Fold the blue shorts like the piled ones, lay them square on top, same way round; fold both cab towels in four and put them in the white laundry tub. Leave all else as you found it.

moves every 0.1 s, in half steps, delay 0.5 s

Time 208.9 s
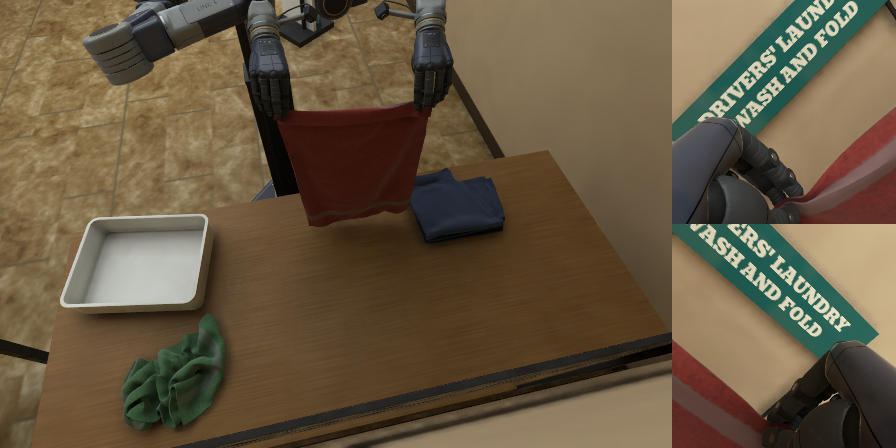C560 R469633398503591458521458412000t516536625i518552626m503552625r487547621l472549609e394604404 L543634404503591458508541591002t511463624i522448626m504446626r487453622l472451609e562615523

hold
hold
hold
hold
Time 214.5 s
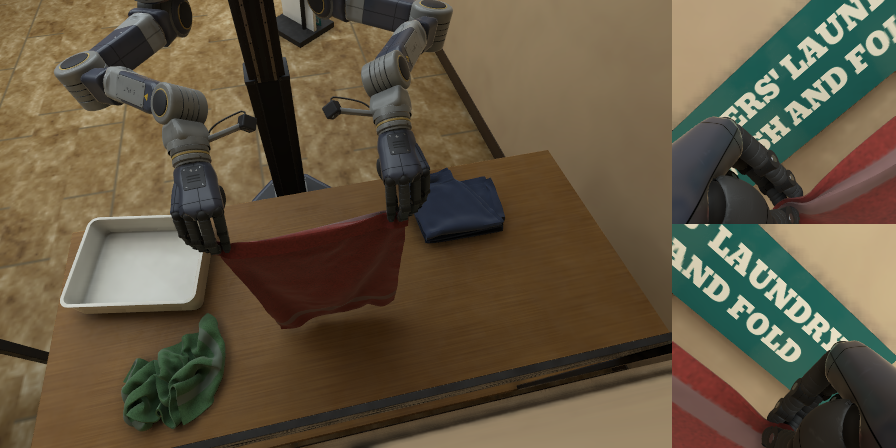C560 R450634317510589455527454416000t516537625i518552626m503552625r487547621l472549609e372618404 L524634333509589455490546588002t510464624i521448626m504446626r487452622l472451609e549618450

R502500502 L500500500
Lt508475490i499513494
hold
L499498506
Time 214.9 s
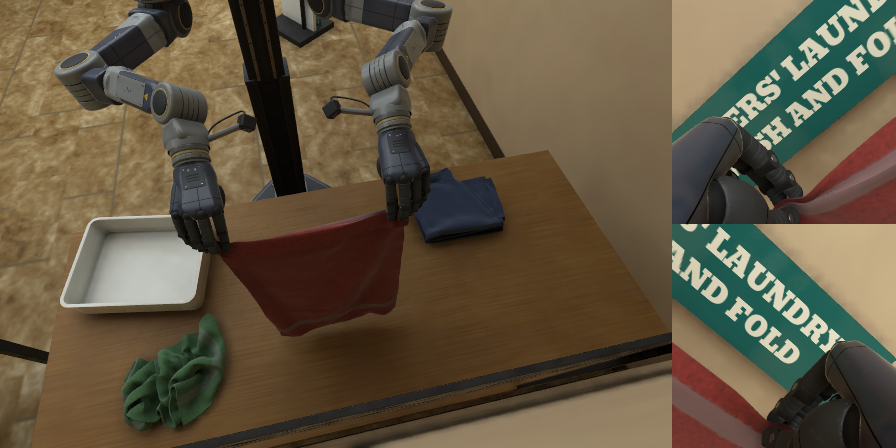C560 R450633317510588454527453416000t516537625i518552626m503552625r487547621l472549609e371618404 L523633333509588454490547588002t510464624i521448626m504446626r487452622l472451609e549618450

hold
R498502504 L498502504
R498512506 L498512506
R497520510 L497520510e502506500
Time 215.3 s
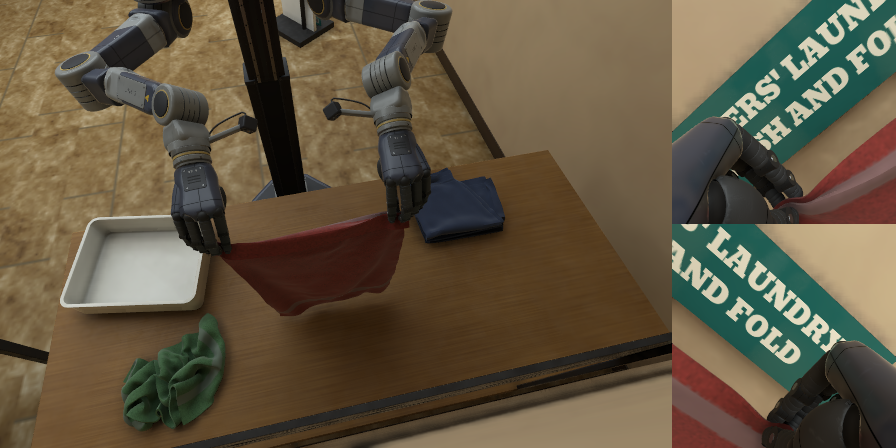C560 R451634317510588454527453416000t516537625i518552626m503552625r487547621l472549609e372618404 L524634332509588454490547588001t510464624i521448626m502446627r487452622l472451609e549618450

R495522512 L497522512e505506506
R494524518 L496522518
R491530533504500502500 L491528533504500500500
R488532545508500503500 L490532545506500501500
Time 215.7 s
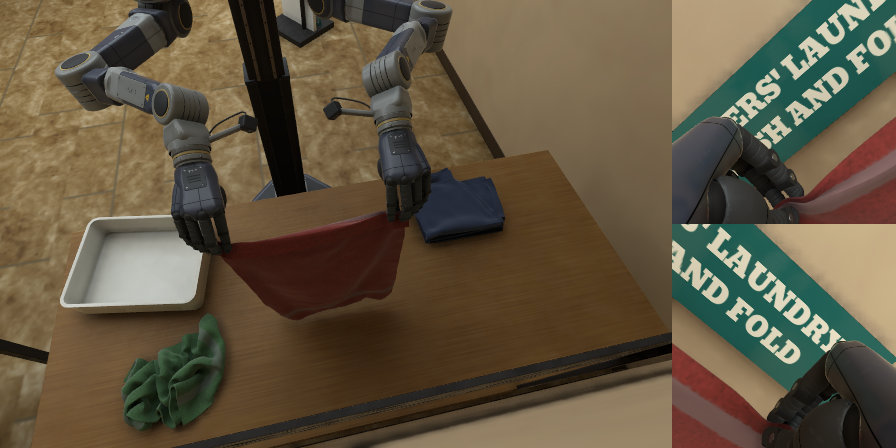C560 R451634317510588454527453416000t516537625i518552626m503552625r487547621l472549609e372618404 L524634333509588454490547588001t510464624i522448626m502446627r487452622l472451609e549618450

R488532549506500501500 L488532551506500501500
R490532551506500501500e479510506 L488532551506498501500
R488534549508500503500 L490534549508500503500e514508519
R488532547508500503500 L488534547508500503500
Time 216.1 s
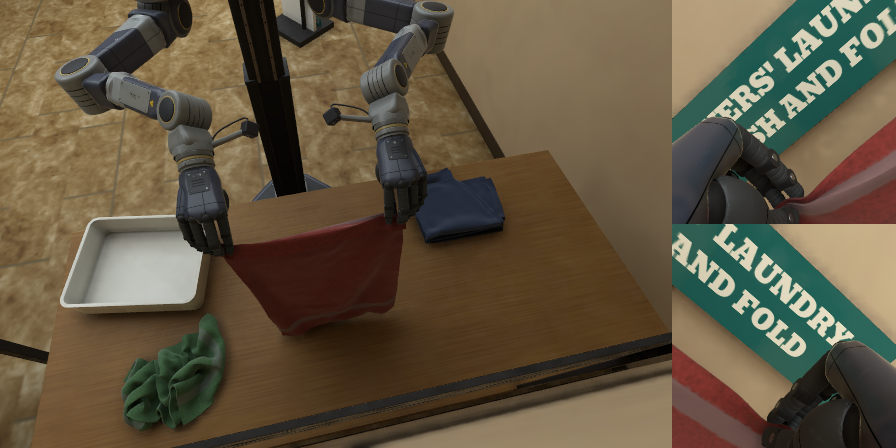C560 R450639319510588454527453416000t516537625i518552626m503552625r487547621l472549609e369621404 L523639335509588454490547588001t510464624i522448626m502446627r487452622l472451609e551620452

R488534549508500503500 L488534549508500501500
R488536549508500503500 L490534549508500501500
R490534547506500501500 L490534549508500503500
R488536547508500501500e483514509 L488536549508500503500e510512521
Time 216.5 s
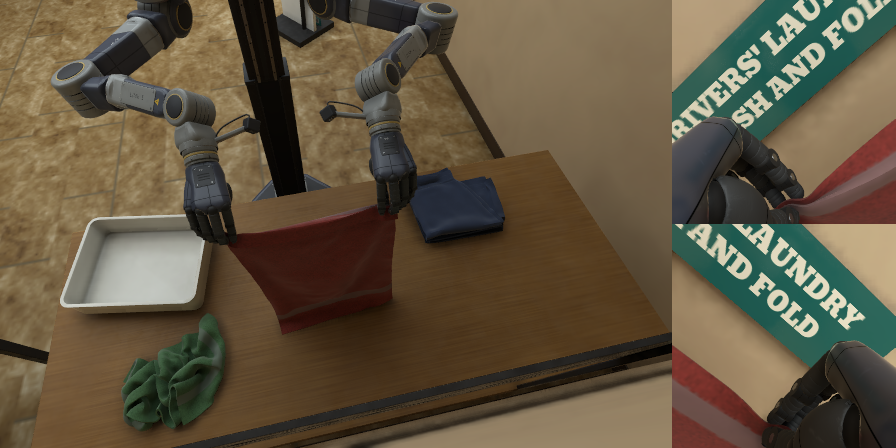C560 R448646328509590458527457414000t516536625i518552626m503552625r487547621l472549609e364624406 L521646344509590458490543590001t510464624i522448626m502446627r487452622l472451609e555624458

R488538549508500503500e487512509 L488536547508500501500e510510519
R488538549508500503500e487514507 L488536547508500501500e506514519
R488536547508500503500e487516509 L490538547508500503500e508516521
R488536547508500503500e487516509 L490538547508500503500e508516521
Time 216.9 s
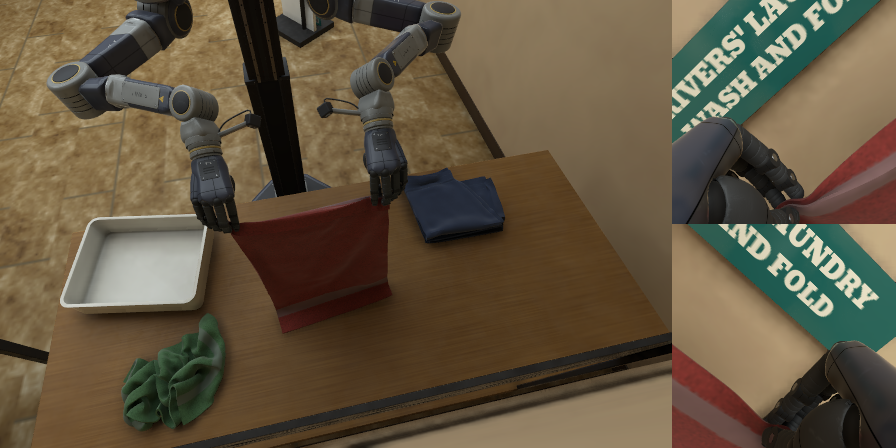C560 R446654339508592463528462412000t516536625i518552626m503552625r487547621l472549609e359627408 L519654355508592463489538592001t510464624i522449625m502446626r487452622l472451609e558627463

R490538549508500501500e489516509 L488536549508500501500e506514519
R488538547508500503500 L488536549508500501500
R488536547508500503500 L490536547508500501500
R490538547508500501500 L490538547508500503500
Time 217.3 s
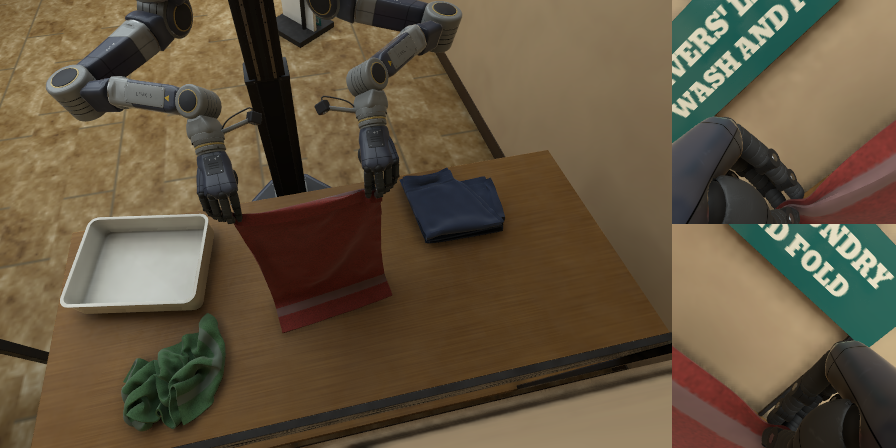C560 R444662350507594468528467410000t516536625i518552626m503552625r487547621l472549609e355631410 L517662365507594468489533594001t510464624i522449625m502446626r487452622l472451609e561630469

R488538547508500501500 L490538547508500503500m502510496
R488536549508500503500e491514509 L488538549508500501500e502514518
R488538549508500503500e491512509 L488536549508500501500e502512518
R488538549508498503500e491518509 L490536549508500501500t507474490e500514522
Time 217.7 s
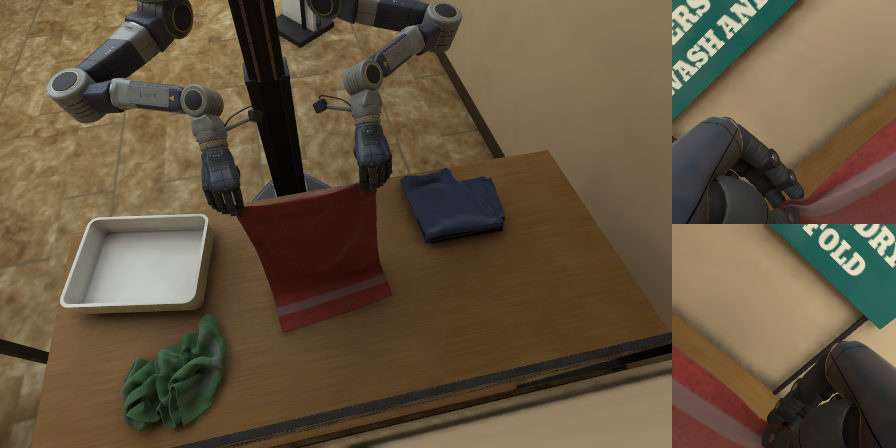C560 R441672361505596474528473408000t516536625i518552626m503552625r487547621l472549609e352635412 L514672377506596474488527596001t510464624i522449625m503446626r487452622l472451609e563634474

R490538549508498503500e493520511 L488538549508500503500e502516522
R488536549508500503500e493520511 L488538549508500503500
R488538549508500501500e493520513 L490538549508500501500
R488538549508500501500e493520513 L490538549508500501500
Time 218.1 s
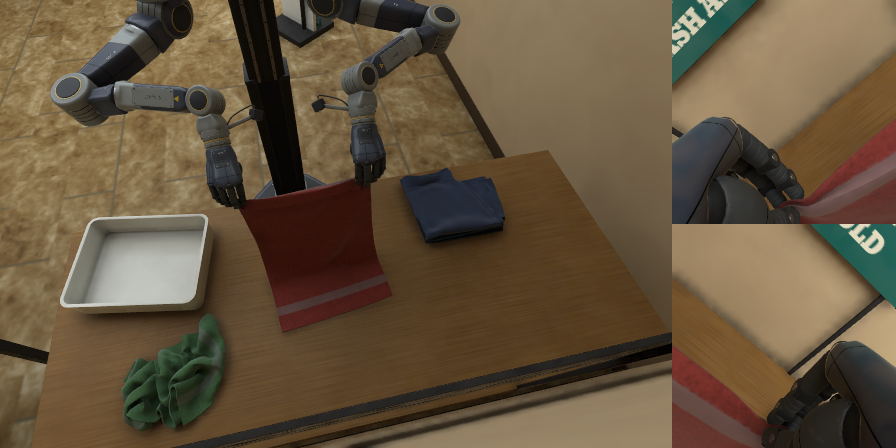C560 R439681372505598479529479406000t516536625i518552626m504552625r487547621l472549609e349640415 L512681388504598479488521597001t511464624i522449625m503447627r487452622l472451609e563639480

R488538549508500503500e495520512 L488536549508500503500
R490538549508500503500e497520510 L488536551508500503500
R488538549508500503500e495520512 L488538549508500501500
R488538551508500503500e495520514 L488538549508500501500
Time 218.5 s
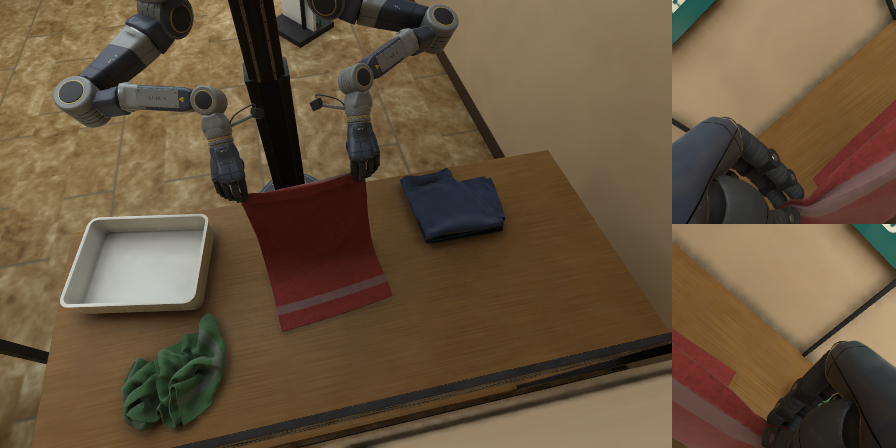C560 R436690383503599485529485406000t516536625i518552626m504552625r487547621l472549609e347644418 L510690399503599485488515598001t511465624i522449625m504447627r487453622l472451609e564642486

R488538549508500503500e495520514 L490536549508500501500
R490532541506500501500e497516512 L490530541508500503500
R494514524504500500500 L494516524
hold
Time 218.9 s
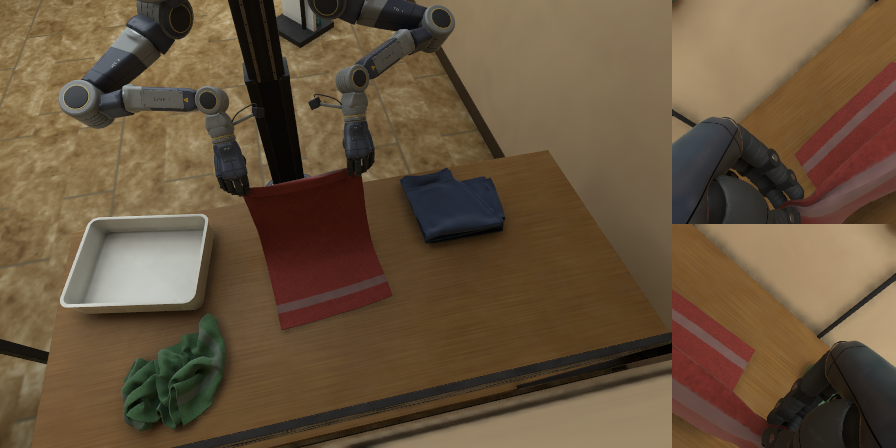C560 R434698394502600491529490405000t516536625i518552626m504551625r487547621l472549609e346649421 L507698410502600490488510599001t511465624i522449625m504447626r487453622l472451609e564647493

R500500500
hold
hold
hold
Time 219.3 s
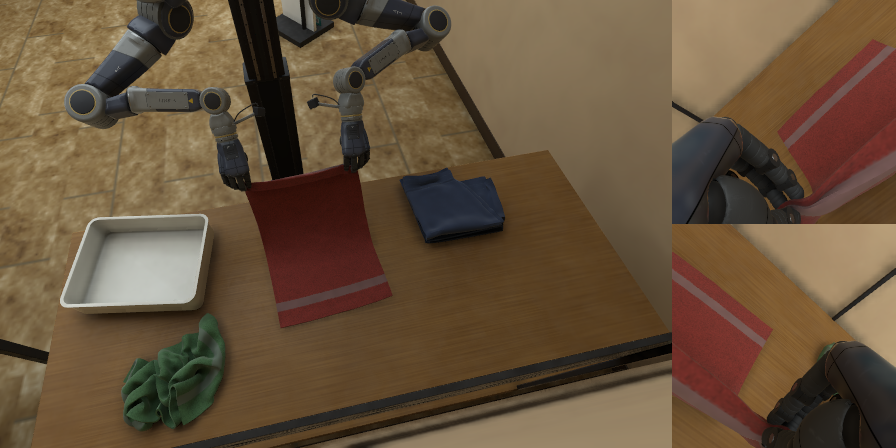C560 R432706403501600496530496405000t516536625i519551626m504551625r487547621l472549609e345653424 L505706419501600495488505599001t511465625i522449625m504447626r487453622l472451609e563650499

B501500500
B507501500
B519504500
B531507500
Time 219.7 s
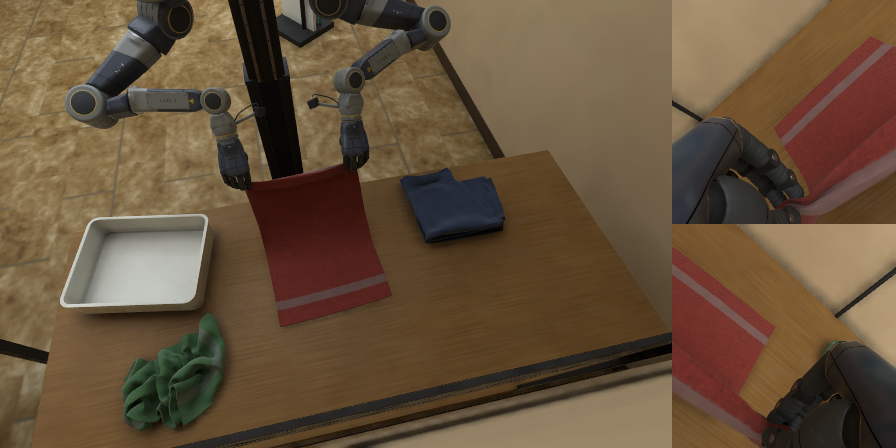C560 R432707405501600497530497405000t516536625i519551626m504551625r487547621l472549609e345653424 L505707420500600497488503599001t511465625i522449625m504447626r487453622l472451609e563650499

B540508500
B544508500
B542508500
B535507500
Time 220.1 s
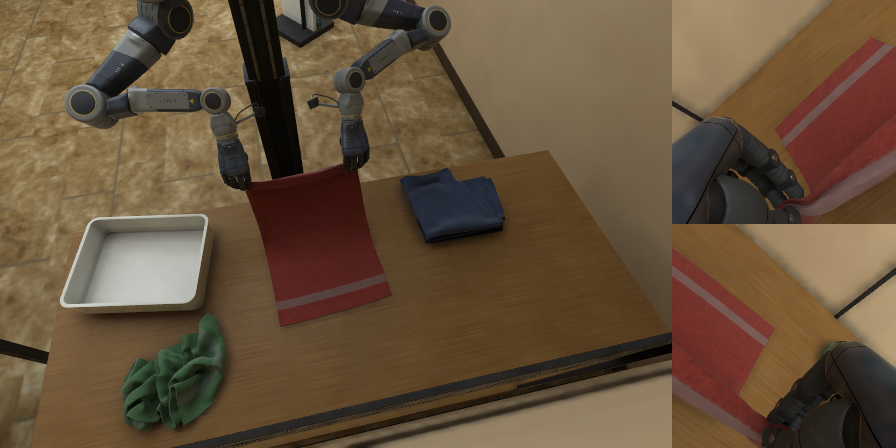C560 R432707404501600496530496405000t516536625i518551626m504551625r487547621l472549609e345653423 L505707420501600496488504599001t511465625i522449625m504447626r487453622l472451609e563650498

B524505500
B511502500
hold
hold
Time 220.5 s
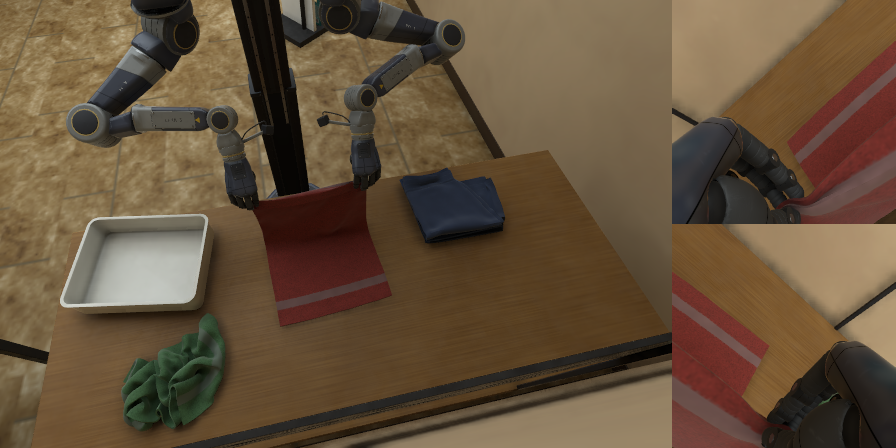C560 R440707385501600497530497405000t516536625i518551626m504551625r487547621l472549609e352653407 L513707401500600497488503599001t511465625i522449625m504447626r487453622l472451609e570650482

hold
R501502494500500500500
hold
hold
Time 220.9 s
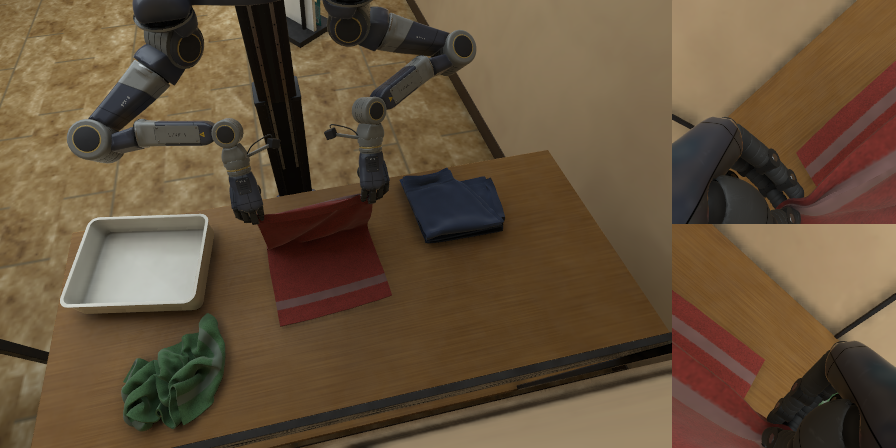C560 R444707377501600497530497404000t516536625i518551626m504551625r487547621l472549609e356653397 L517707393500600497488503599001t511465625i522449625m504447626r487453622l472451609e574650472

hold
hold
hold
hold
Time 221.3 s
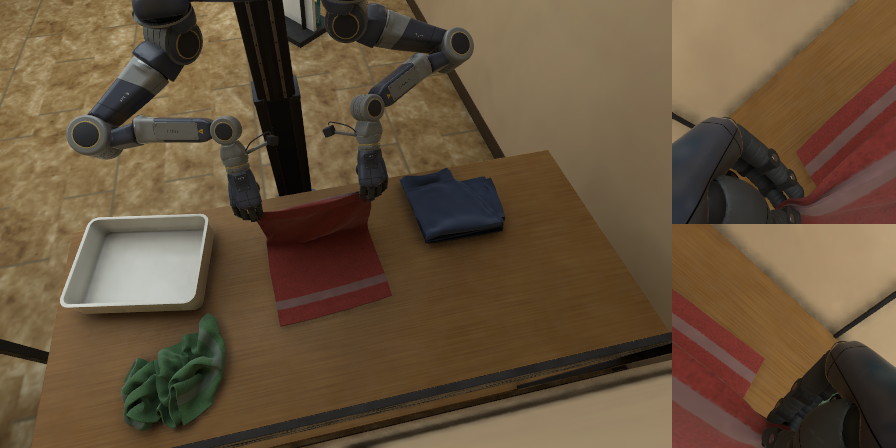C560 R443707379501600497530496405000t516536625i518552626m504551625r487547621l472549609e356653397 L516707394500600496488504599001t511465625i522449625m504447626r487453622l472451609e574650472

R506512476500498500500 L503514484500498500500
R512524455 L509528469500496500500
R512526449500496500500 L511532463500494500500
R512526449e511496489 L511532465500494500500
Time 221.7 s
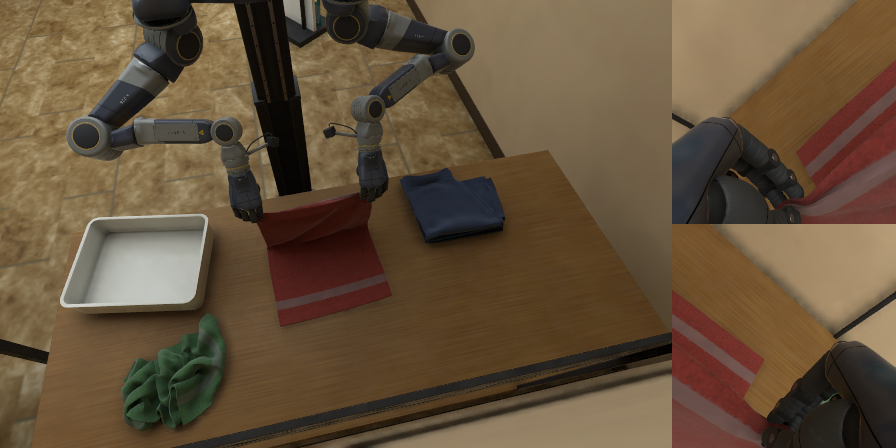C560 R443707378501600497530497405000t516536625i519552626m504551625r487547621l472549609e356653397 L517707394500600497488503599001t511465625i522449625m504447626r487453622l472451609e574650472

R512526451500498500500e513496487 L511532467500494500500
R512524453500496500500e515500489 L511530469500494500500
R512524451e515502489 L511530467498494498500
R510526451498498500500e517502487 L509532467498494498500
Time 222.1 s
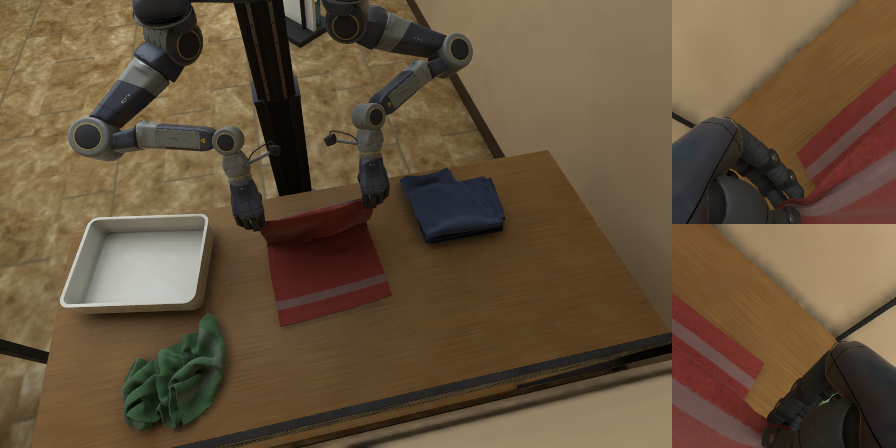C560 R445711372501600497531497405000t516536625i518552626m504551625r487547621l472549609e357654396 L518711389500600497486503599001t511465625i522449625m504447626r487453622l472451609e573652470

R510532457e519506490 L511534469500496500500
R509538461500498500500e521510492 L511536469
R511540465502500500500e525512492 L509536469502500500500
R509540465e527512490 L509536471
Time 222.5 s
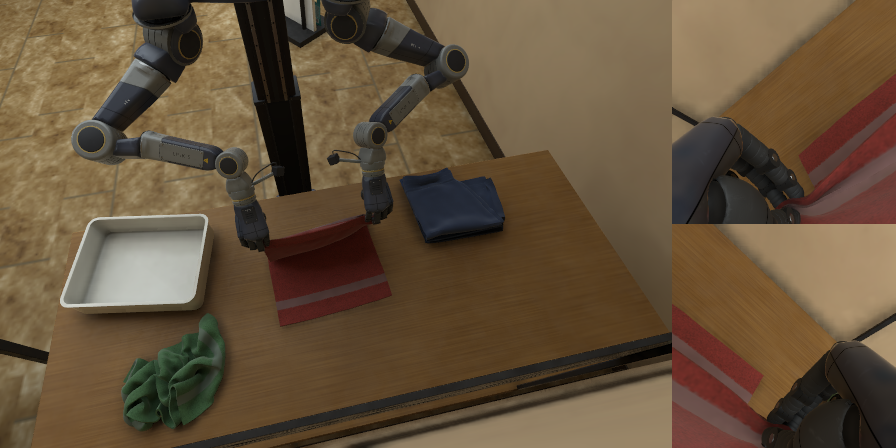C560 R448716361500600497533497406000t516536625i518552626m504551625r487547621l472549609e360653394 L520718382500600497482503598001t510465625i522449625m504447626r487453622l472451609e571656465

R509540465502500500500 L509536471502500500500
R509540465 L510536471
R509540465 L510536471502500502500
R509540467502500500500 L509538471e487506469
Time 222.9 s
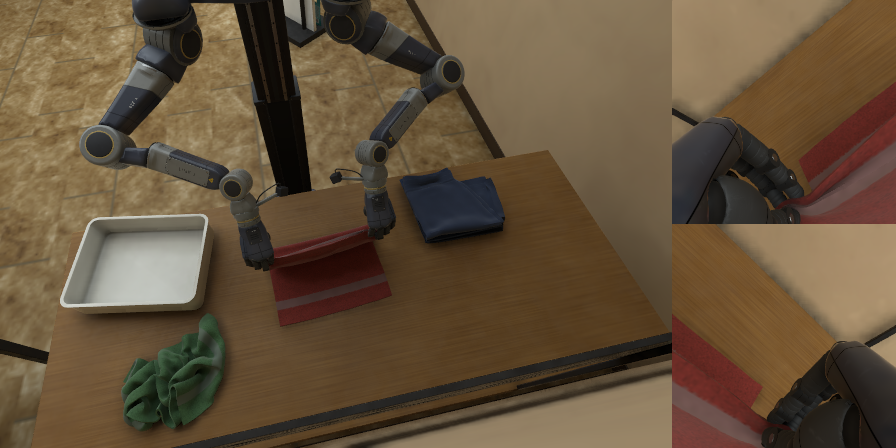C560 R451725350500600498534498406000t517536625i518552626m504551625r487547621l472549609e365655391 L523727373501600497479503598001t510465625i522449625m504447626r487453622l472451609e568660460

R507540468 L508538473e484508471
R506542472 L508538477e482512476
R506544474 L508538479e482514478
R506542474 L506538478e480514476
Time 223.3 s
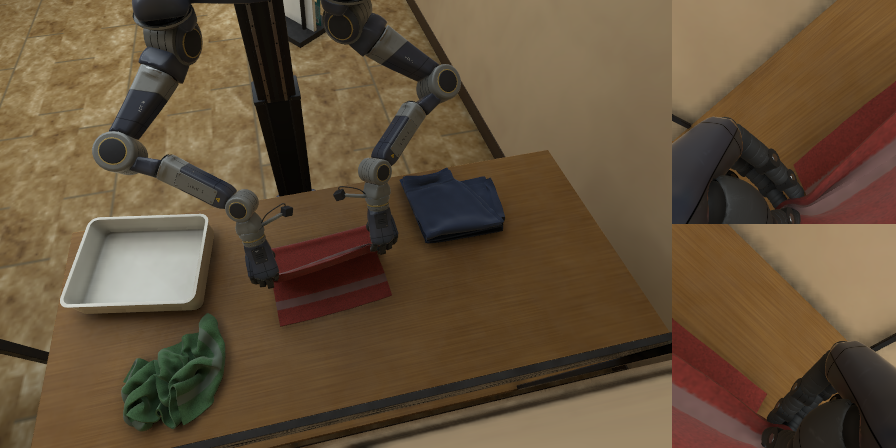C560 R453734341500600499534499406000t517536625i519551626m504551625r487547621l472549609e371657389 L525735366500600499479501598001t510465625i522449625m504447626r487453622l472451609e566663454

R506542474 L506538478e478514474
R506542474 L508538479e478512474
R504536480 L505534484
R503530488498500500500 L503528490
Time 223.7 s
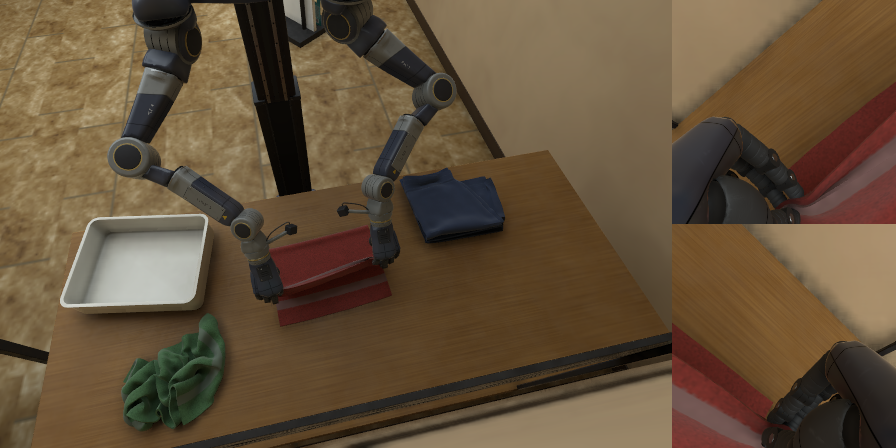C560 R455744334500600501534501406000t517536625i519551626m504551625r487547621l472549609e378660388 L526745360500600500479500598001t510465625i522449625m504447626r487453622l472451609e562665448

R501526492 L503524492
R501522494 L503522492
R498514496 L500514496
L500504500
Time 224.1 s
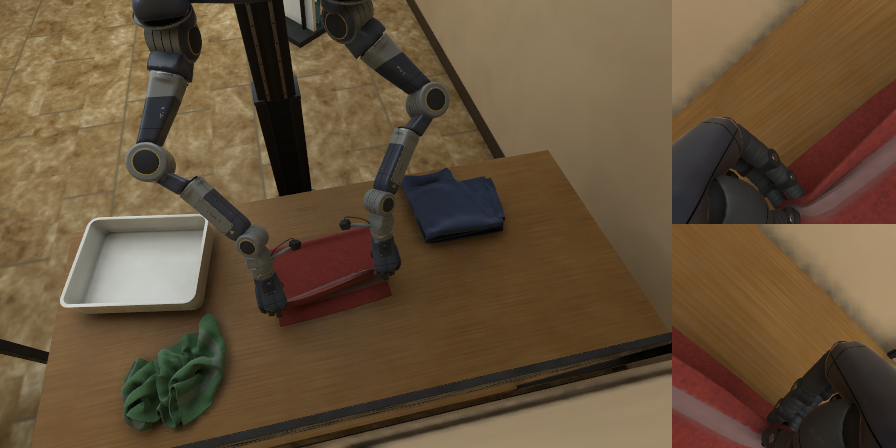C560 R457753328500600501534501406000t517536625i519551626m504551625r487547621l472549609e387663387 L528754354500600500479500598001t510465625i522449625m504447626r487453622l472451609e558667443

R498498502
hold
Lt507474490i498511495r500500499
R498504502t500515494i502494498m501502500r499508501l498507501 L500504504t506485495i498502499m500500498r499492501l498493502
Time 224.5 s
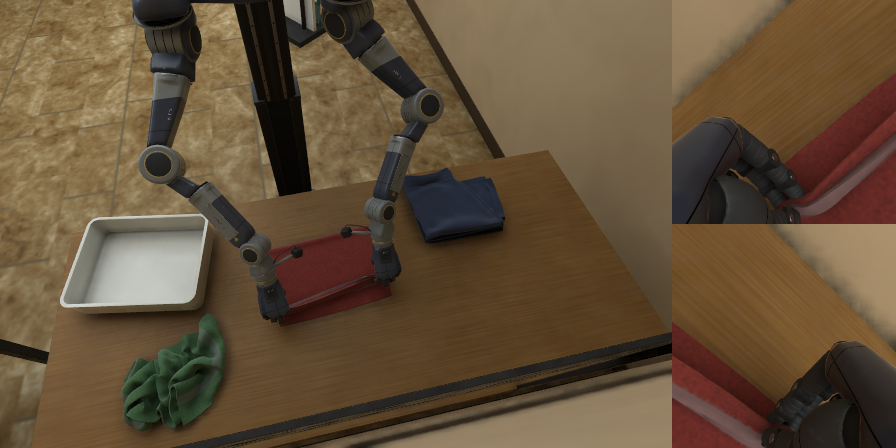C560 R458759326500600500534500406000t517536625i519551626m504551625r487547621l472549609e392666388 L529759352500600500479500598001t510465625i522449625m504447626r487453622l472451609e555670441

R498510502t499495499i502512501m500516501r499520502l497517502 L500510502t505506499i499485501m500488499r499477502l497480502
R498512504t498481500i502522501m500521501r498528500l500528500 L498512502t505521500i500475501m500476500r500472501l499471500
R500512504t498478500i501525499m500517500r500521499 L498512502t504525500i500473499m501474499r500476499l502477499
R502512504t499484500m500513500r502511499 L498510502m501483499r502488498
R500510502i500507499r502505500l501506499 L498510502t500507500i499492499m500493499r501493498l502493499
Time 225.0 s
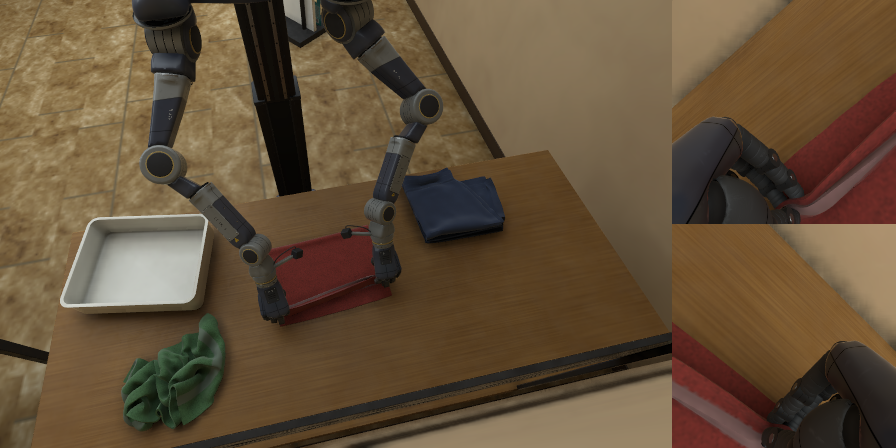C560 R458759326500600500534500406000t517536625i519551626m504551625r487547621l472549609e393666388 L529759352500600500479500598001t510465625i522449625m504447626r487453622l472451609e554670441

Rt500499500m500504500r501503500 L498506500i500498500m500499500r501497499
R500500500 L498500496l501497499
R500500498 L500498496i500501500
R500498498 L500498496t500499500
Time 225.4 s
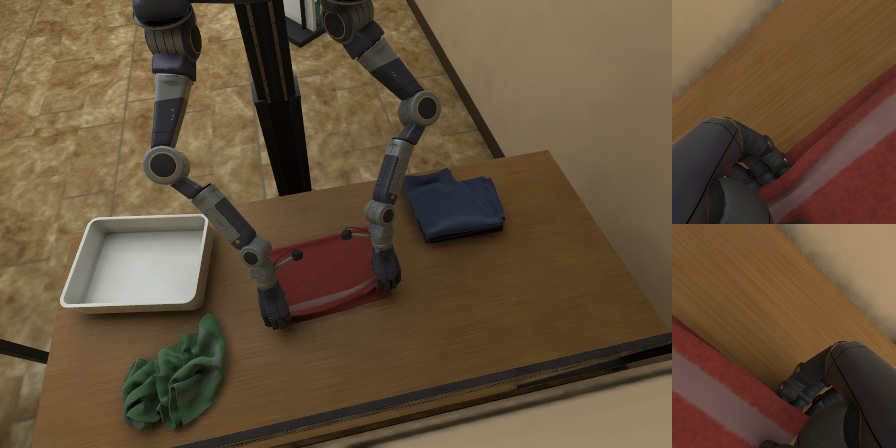C560 R457762326500600500534500406034t515522625i521571627m504571626r486573622l471575610e394668389 L529762352500600500479500598040t515481624i522426626m504425626r486425623l470423611e553672440

R500498498 L500498496
R500500498 L500500496t500498500
R500500498 L500500496
R500498498t501502500 L501498494
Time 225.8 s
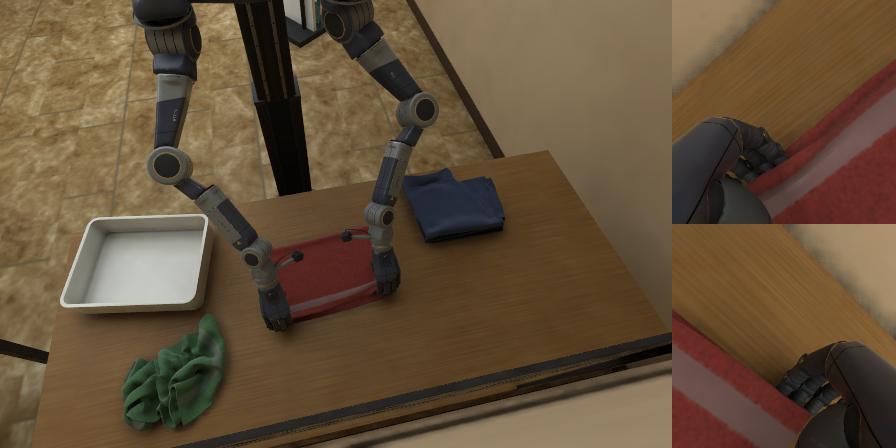C560 R458764325500600500534500406047t515516624i521578626m504578626r488578622l472580609e396668389 L529764352500600500479500598055t515489624i521418625m504418625r488418621l472417610e552672439

R500498498 L501498494t500498500
R500500498e510494495 L500498496t500497500
R500500498 L500498496
R500498500t500502499 L500500496e497492486
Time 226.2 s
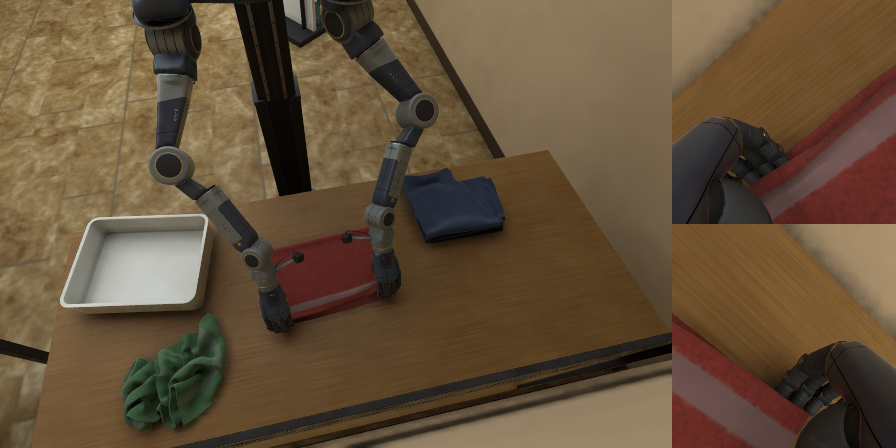C560 R458764325500600500534500406048t515515625i521578626m504578626r488578622l472581609e397668389 L529764351500600500479500598055t515489624i521419625m504418625r488418621l473416609e551672438

R500498500 L500500496
R500500498 L500498496
R500500498 L500498496
R500498500 L500498496
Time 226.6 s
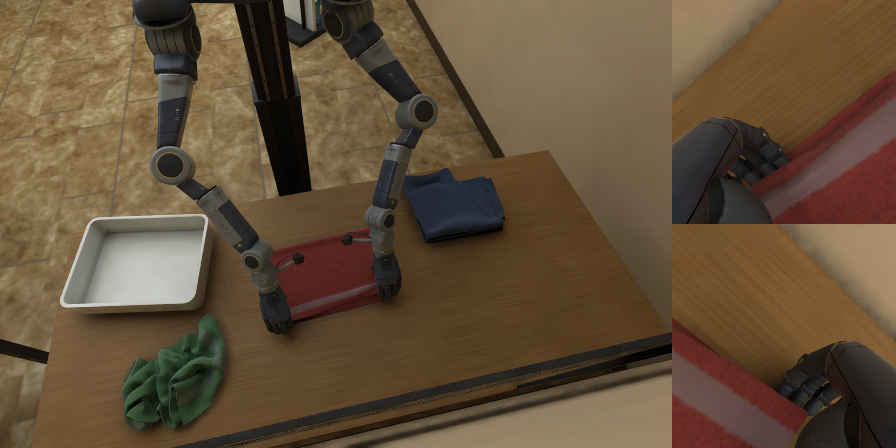C560 R458764323500600500534500406047t515515625i521578626m504578626r488578622l472581609e398667388 L529764349500600500479500598054t515488624i521419625m504418625r488418621l473416609e551671437

R500498500 L500498496
R500498498 L500500496
Rt500501501
hold
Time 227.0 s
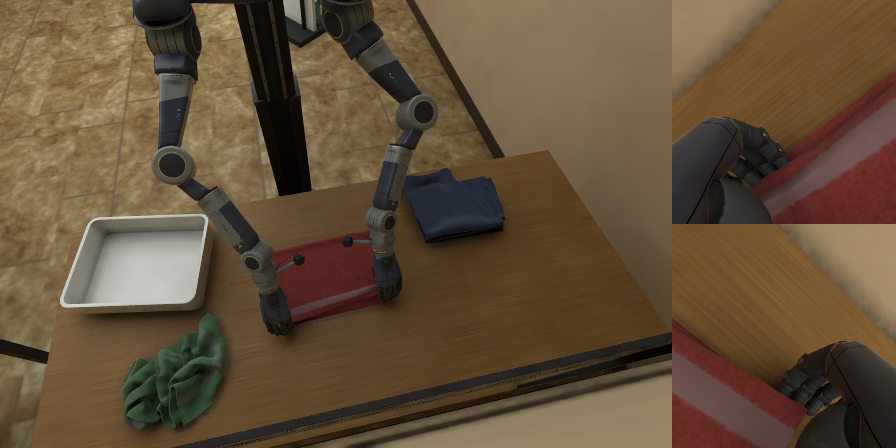C560 R458764323500600500534500406046t515516624i521578626m504578626r488578622l472581609e399667388 L530764348500600500479500598054t515487624i521419625m504418625r488418621l473416609e550670435

L500498502t500499499
Rt499501500
hold
Lt499500500
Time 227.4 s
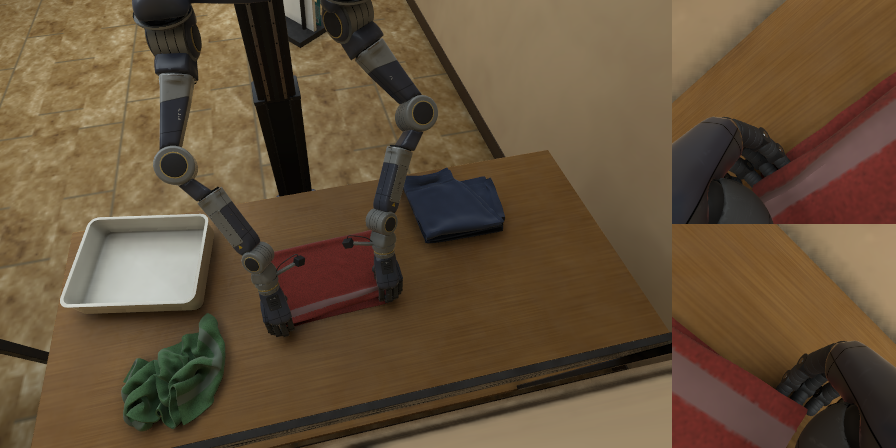C560 R459764322500600500534500406046t515516624i521578626m504578626r488578622l472581609e400667388 L530764346500600500479500598053t515487624i521419625m504418625r488418621l473416609e550670434

Rt500497500i500503500m500504500r500503500l500503500 L498498502t499504500i500496500m500496500r500496500l500496500
R500492500t500488500i500510500m500511500r500510500l500510499 L498492500t499508501i500493500m500493500r500493500l500493500
R500484498t500486500 L500484496t500509500
R501484494t500488499 L501484492t500505500m500497500
R503486490t500497500l500501500 L501488488t501501500
R503488490t500502500 L501488486
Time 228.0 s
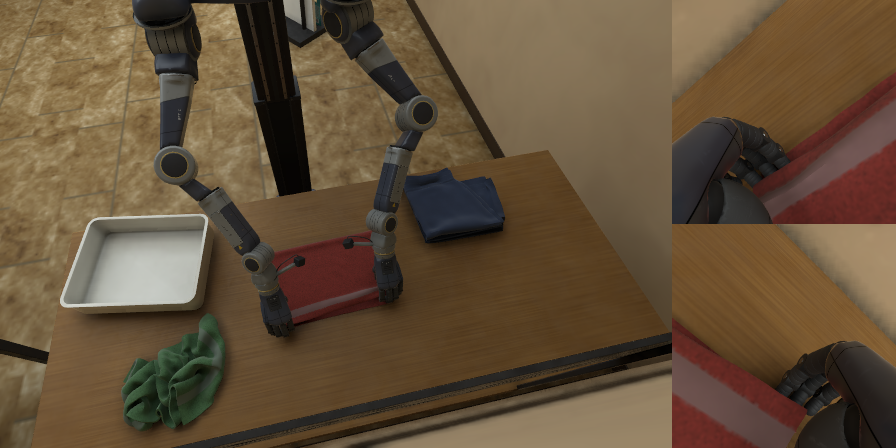C560 R459764322500600500534500406046t515516625i521578626m504578626r488578622l472581609e400667388 L530764346500600500479500598053t515487624i521419625m504418625r488418621l473416609e550670434

R501486490 L503484486
R499468494 L503468492t500499500
R496446500 L504448498
R492436503e463468483 L506438502e528468502
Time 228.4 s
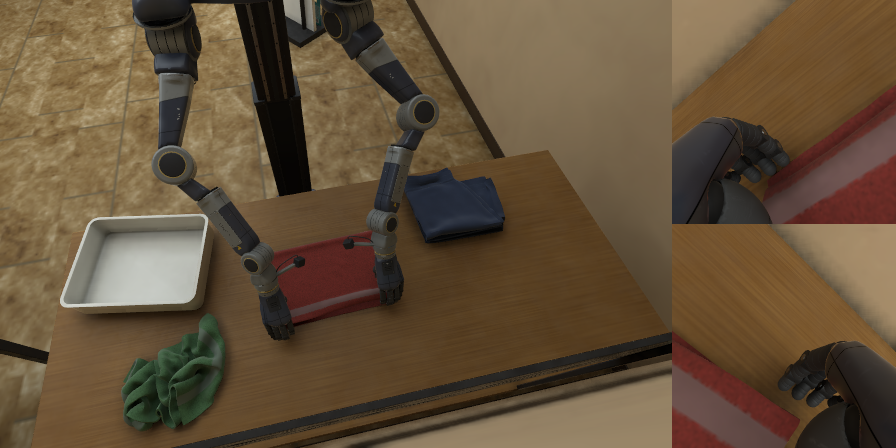C560 R459761320500600500534500406070t515503624i521588626m504588626r488588622l472590608e400666387 L530761344500600500479500598068t514496624i521412625m504412625r488412621l473409609e550669433

R487438507e463466485 L507438509e528466504
R470444518500492500500 L516442529500496500500e536474527
R451448530500484500500 L528446555500490500500e544482550
R441448535502480500500 L533448565500488500500e545482560
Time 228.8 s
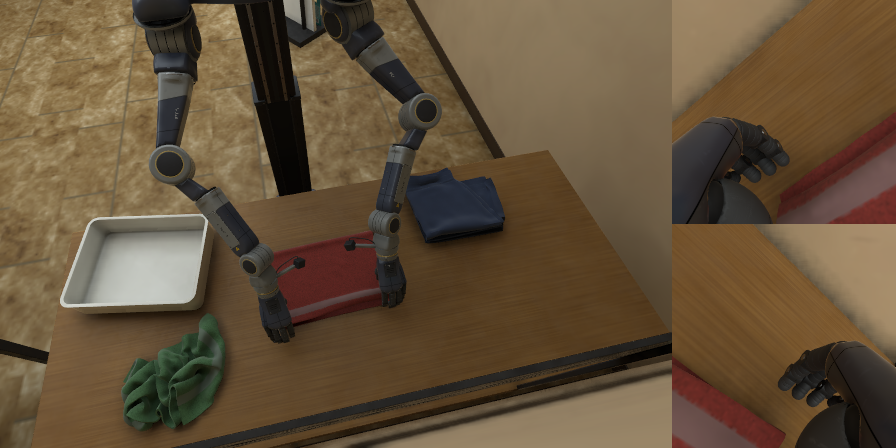C560 R460756317500600500534500406068t515505625i521588626m504588625r488588622l472590609e399664386 L531756342500600500479500598068t515495624i521412625m504412625r488412621l473409609e551666431

R441446537502480500500 L530448567502488500500
R441448535500480500500 L532448567502490500500
R441450535500480500500 L535448565500490500500
R441448535502480500500e436440517 L533450565500488500500
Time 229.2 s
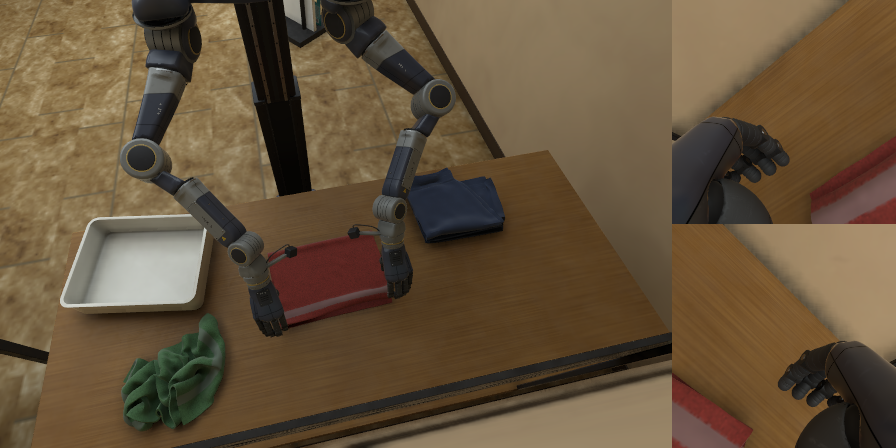C560 R455743320500600499538499408068t515505625i521588626m504588625r488588622l472590609e388657384 L535743346500600500477500597067t515495624i521412625m504412625r488412621l473409609e559660436

R445452533502482500500e447436516 L531454561502490500500
R466472521502490500500e471462510 L519472538502494500500
R489490507502496500500 L505490512
hold
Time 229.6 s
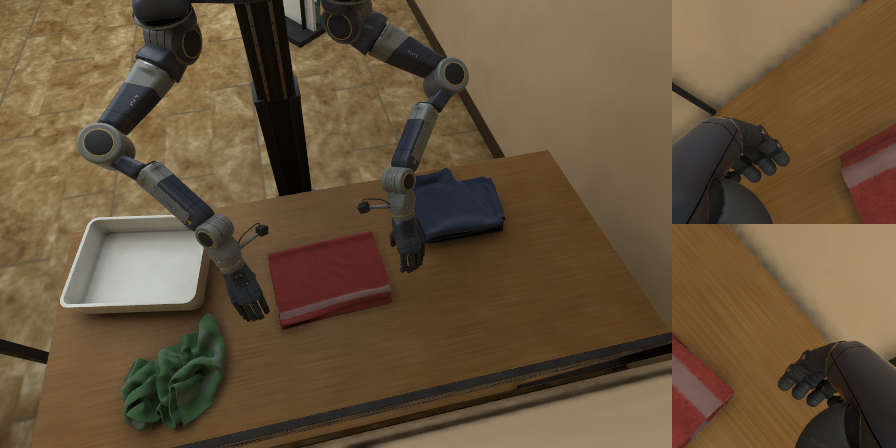C560 R442731327500600499552499414068t515505625i521588626m504588625r488588622l472590609e368649387 L542731360500600499468501595067t515495624i521412625m504412625r488412621l473409609e568656451

hold
R500500502
hold
hold
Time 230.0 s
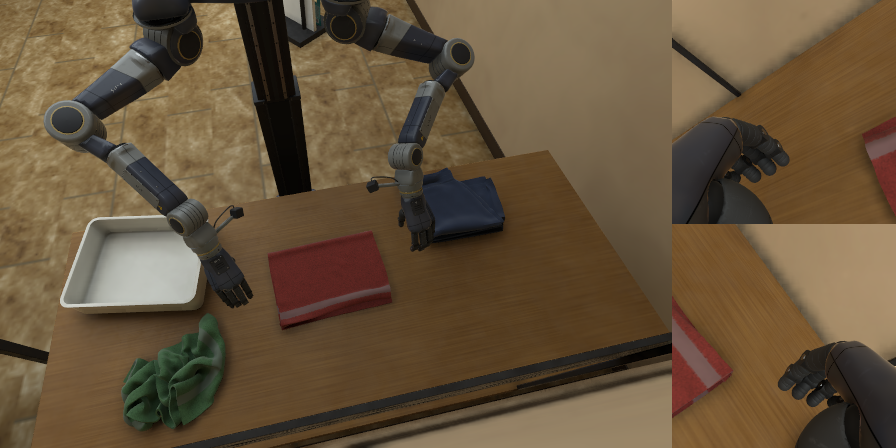C560 R433723333500600500560500420068t515505625i521588626m504588625r488588622l472590609e356638391 L547723370500600499463501593067t515495624i521412625m504412625r488412621l473409609e573651463

L500496504
hold
hold
L498500500
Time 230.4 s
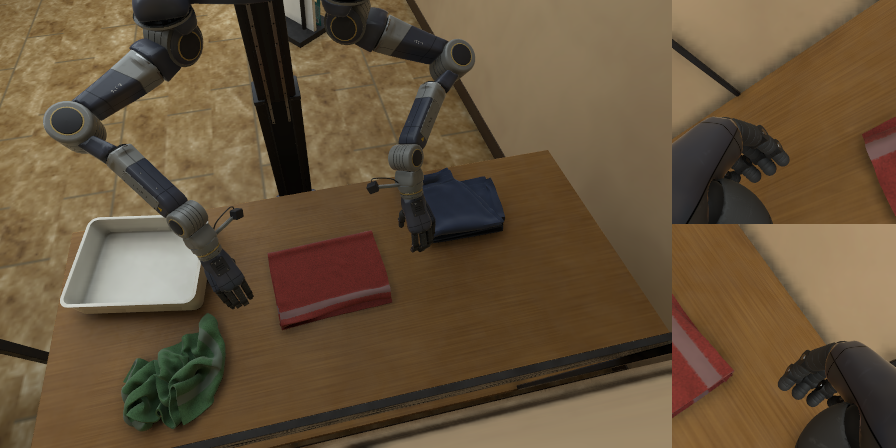C560 R433723332500600500560500420068t515505625i521588626m504588625r488588622l472590609e356638391 L548723370500600500463500593067t515495624i521412625m504412625r488412621l473409609e573651463

hold
R502508518498504500500t500508500i500493500m500492500r500492500l500490500 L489508511498502500500t500491500i500509500m500508500r500509500l500510501
R510526545498512498500t500511500i500489500m500488500r500488500l500487500 L474524526498506500500t500487500i500513500m500512500r500512500l500514501e493518513
R517538564496516498500t500511500i500489500m500488500r500488500l500489500 L463536535496508498500t500488500i500512500m500512500r500512500l500511500e490526521
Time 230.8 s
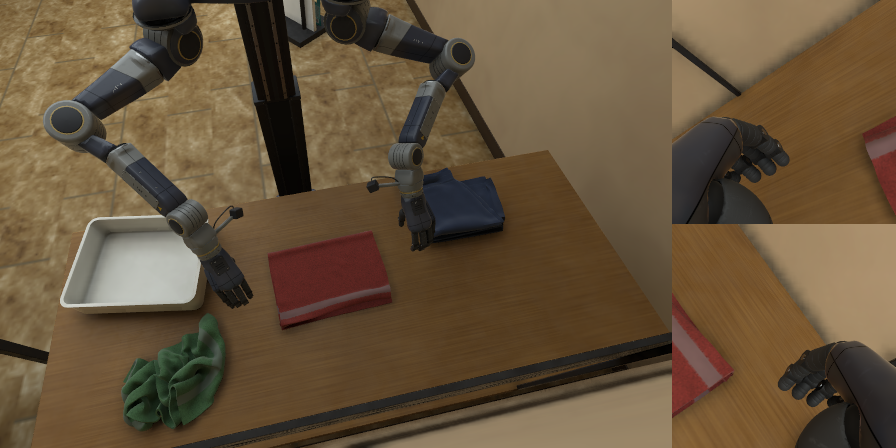C560 R433723333500600500560500420068t515505625i521588626m504588625r488588622l472590609e356638391 L548723370500600500463500593067t515495624i521412625m504412625r488412621l473409609e573651463

R517538566494518498500t500503500i500499500m500499500r500495500l500498500 L459538539494508498500t500496500i500502500m500501500r500505500l500503499
R517538566494518498500t501514498i500493499m500496499r500497500l500499500 L457538538496508500500t501485498i500507499m500503499r500503500l500501500
R517540566496518498500t500503500i500497500m500497500 L459540537496510500500t500501500i500501500m500501500
R519540564496518500500t500505499i500495499m500497499 L461540537496510498500t501489498i500508499m500506499
